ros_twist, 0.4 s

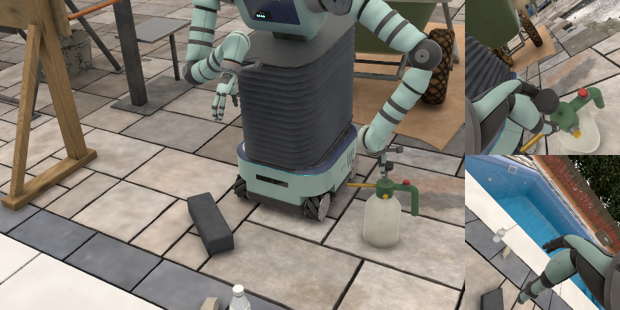R 483 1 588, 0 0 -100, 100 0 0, 81, tips 13 -10 103, 18 89 104, 3 90 105. L 181 409 307, -3 18 -98, 95 32 3, 51, tips 13 -9 105, 18 -73 106, 4 -73 105. Camera 1675 828 1301, -70 -49 -52, -53 85 -8

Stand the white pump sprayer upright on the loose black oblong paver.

right_twist: {linear: {x: 0.000, y: 0.000, z: 0.000}, angular: {x: 0.00, y: 0.00, z: 0.00}}
right_gripper: {position: 0.081}
right_thumb: {thumb_x: 0.000, thumb_y: 0.000, thumb_z: 0.000}
right_index: {index_x: 0.000, index_y: 0.000, index_z: 0.000}
right_middle: {middle_x: 0.000, middle_y: 0.000, middle_z: 0.000}
left_twist: {linear: {x: -0.007, y: 0.005, z: 0.003}, angular: {x: -0.11, y: -0.02, z: 0.00}}
left_gripper: {position: 0.050}
left_thumb: {thumb_x: 0.000, thumb_y: -0.013, thumb_z: 0.000}
left_index: {index_x: 0.000, index_y: 0.008, index_z: 0.000}
left_middle: {middle_x: 0.000, middle_y: 0.014, middle_z: -0.001}
